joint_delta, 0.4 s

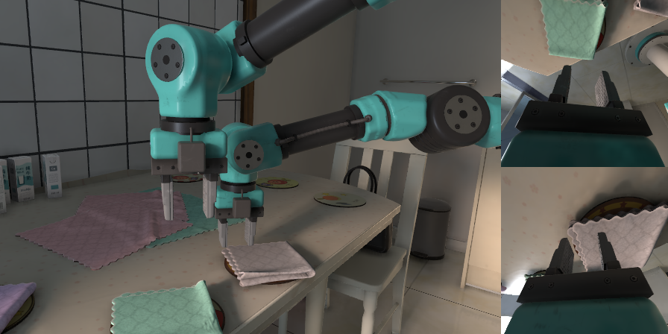R joints -26 90 25 -18 74 -94, 795 129 45, 1 1 -100, -80 -60 -1, 42. L joints 3 50 67 -23 63 -45, 760 361 182, 0 0 -100, -79 -61 0, 42. Camera 496 779 340, 38 -90 -20, -92 -39 3

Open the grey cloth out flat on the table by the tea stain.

R501505499499496500500
